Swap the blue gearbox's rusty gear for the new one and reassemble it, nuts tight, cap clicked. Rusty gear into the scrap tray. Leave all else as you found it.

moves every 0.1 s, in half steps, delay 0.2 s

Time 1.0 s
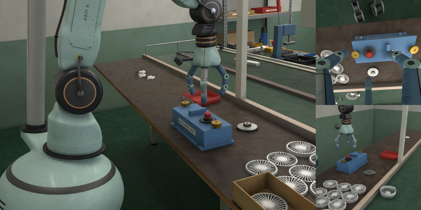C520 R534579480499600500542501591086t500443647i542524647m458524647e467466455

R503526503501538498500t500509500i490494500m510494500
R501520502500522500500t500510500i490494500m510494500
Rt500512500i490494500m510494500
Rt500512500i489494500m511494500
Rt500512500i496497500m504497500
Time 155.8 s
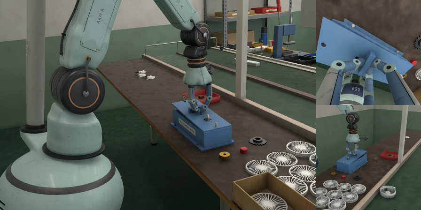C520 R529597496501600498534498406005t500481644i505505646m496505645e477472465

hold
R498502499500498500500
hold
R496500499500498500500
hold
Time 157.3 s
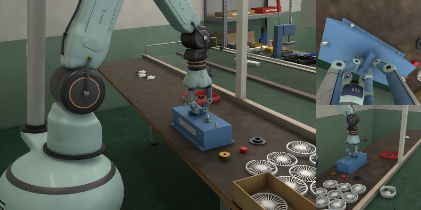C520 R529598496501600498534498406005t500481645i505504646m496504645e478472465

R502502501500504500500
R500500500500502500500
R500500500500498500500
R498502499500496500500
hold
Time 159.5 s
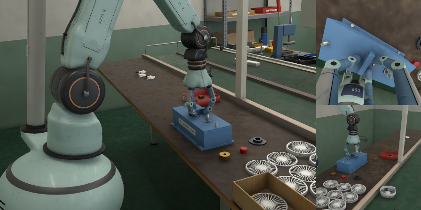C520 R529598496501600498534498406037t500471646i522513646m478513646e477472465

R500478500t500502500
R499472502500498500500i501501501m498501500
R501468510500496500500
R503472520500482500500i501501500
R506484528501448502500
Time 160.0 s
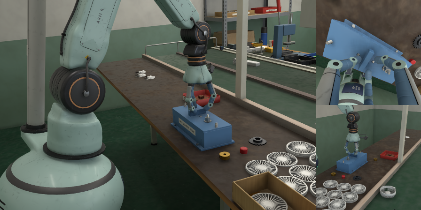C520 R529592497501600498535498406037t500473647i523513647m477513646e474470463

R508494535501420502500
R509500541499410502500
R509502545501410502500
R509504545501412502500
R509504545501414502500
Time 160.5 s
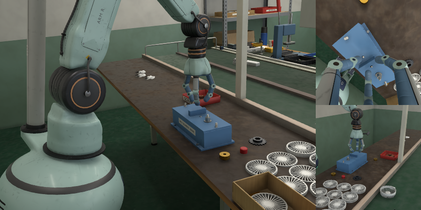C520 R530590507501600498587498450038t500473647i523514646m476514647e477472466

R510506551501412502500
R511508553501412502500
R510508551501414502500
R509510547502416501500
R509512547502412501500
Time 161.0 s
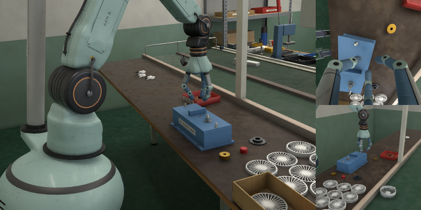C520 R533591519500600498598500521038t500473647i523514646m476514647e481477474

R509512545502410499500
R510514545500408500500
R509518545501410502500
R510522549502414501500
R510528549502414499500
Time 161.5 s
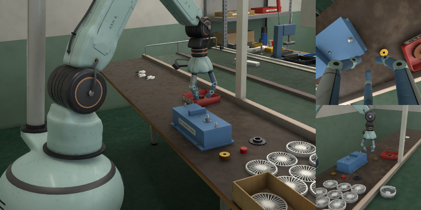C520 R535595533500600499542501591038t500473647i523514646m476514647e486483481

R509532545502416499500
R508536535502430499500
R503540520502462499500
R501534510
R501518504
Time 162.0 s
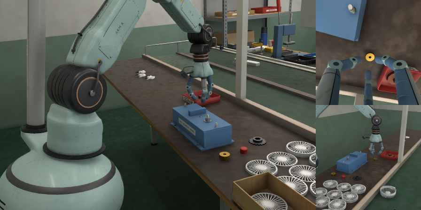C520 R537604543500600500480500598038t500473647i523514646m476514647e491491489

hold
R500500500500500500500
hold
hold
R499516498
R498532499
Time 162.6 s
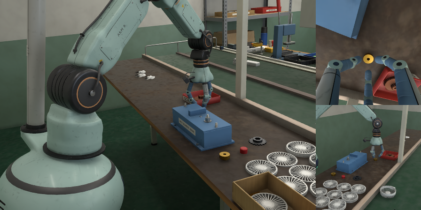C520 R537607544500600500478500598038t500473647i523514646m476514647e491493490

R498536501
R500528500t500505500i496498500m504498500
R500514500
Rt500505500i496498500m504498500
Rt500505500i496497500m504498500
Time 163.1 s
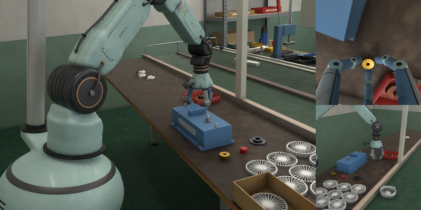C520 R537614543500600500478500598034t500475647i522513646m478513647e493496492

Rt500505500i496497500m504498500
Rt500500499m504498500
Rt500502499i499499499m502499499
Rt500507497i492496496m508495496
Rt500513495i486492492m514491492
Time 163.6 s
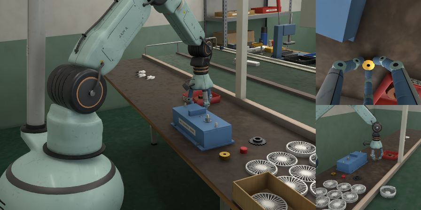C520 R537614543500600500478500598026t500479646i518510647m482511647e493496492

Ri487493493m513492493
Rt500510496
R500496500
R500492500
R500480500i488494495
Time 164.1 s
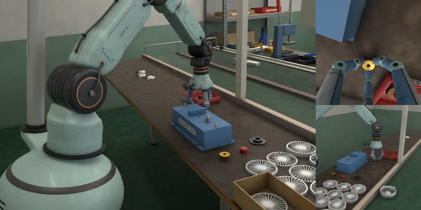C520 R537614543500600500478500598023t500481646i517509646m482511646e493496492

R499466498500498500500
R493446491500482500500
R487434483500464500500t500512495i486492493m515491492
R478438475500444500500t500513494i484491492m517489491
R475450470500428500500t500514493i482490490m518488489
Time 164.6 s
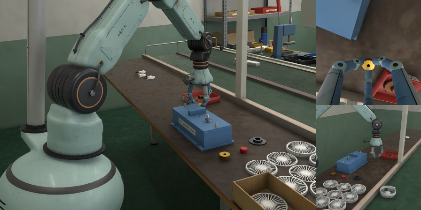C520 R536605542500600500469500595023t500481646i517510646m482511646e489489488

R473460464498418501500
R473468462498414501500i483491490
R471474462500412500500
R469480463500412500500
R468486461498412501500
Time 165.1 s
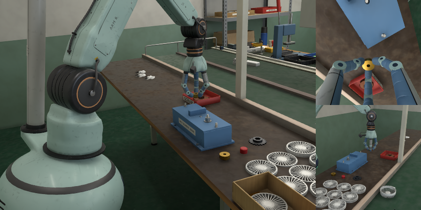C520 R528592532500600501410500544022t500481646i516509646m482510646e481479478

R470492461498412501500
R473498464498414501500
R474502466500418500500
R481510476500444500500
R488516487498472501500
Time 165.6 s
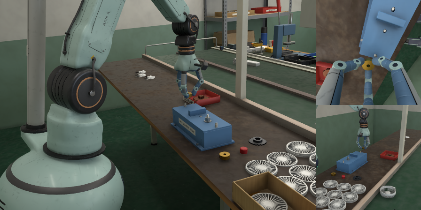C520 R521590523500600500404500472022t500481646i516509646m482510646e475473471

R496512495498488501500
R499504498
hold
hold
R500502500500498500500
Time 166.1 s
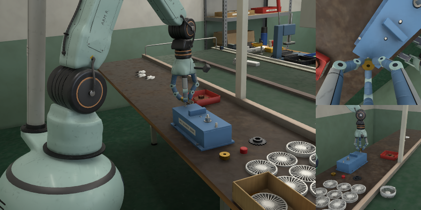C520 R519593520500600500412500453022t500481646i516509646m482510646e475473471

R500504500500488500500
R502506499500478500500
R502508501500482500500
R501510502
R500508500
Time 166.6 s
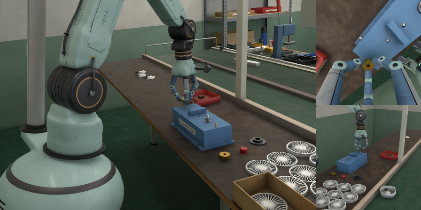C520 R519594520500600500418500443022t500481646i516509646m482510646e476474472

R500508500
R500508500
R500508500
R498504501
R498504501
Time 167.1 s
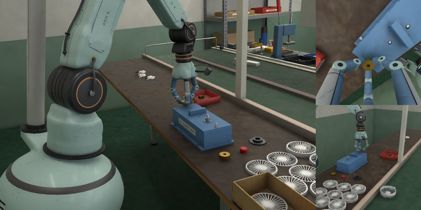C520 R520596520500600500418500443022t500481646i516509646m483510646e477474473

hold
Ri482492491m518489490
R498504501501508502500
R498504501501550502500
R498504501500594500500
R498504501500614500500
R498504501500618500500
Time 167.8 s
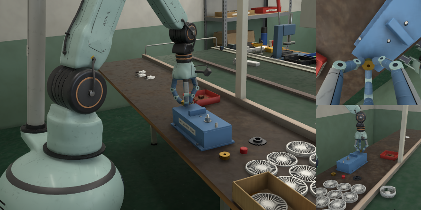C520 R520596520500600500406500465022t500481646i517509646m483511646e477474472

R499504502500618500500
R499504502500620500500
R501504502500620500500
R501504502500620500500
R501504502500618500500
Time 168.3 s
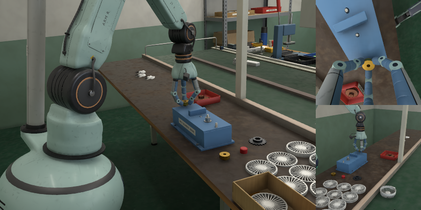C520 R519596520500600500434500576022t500481646i517509646m483511646e477474472

R501504502500620500500i481494491m517488490
R502504501500620500500
R502504501502620499500
R502504501502620499500
R502504501500620500500
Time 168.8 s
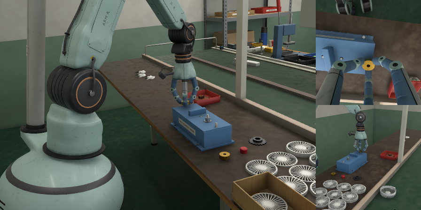C520 R519596520500600500527500596022t500481646i517509646m483510646e477474473

R502504499500618500500
R502504499500620500500
R502504499500622500500
R502504499500620500500
R501504498500620500500
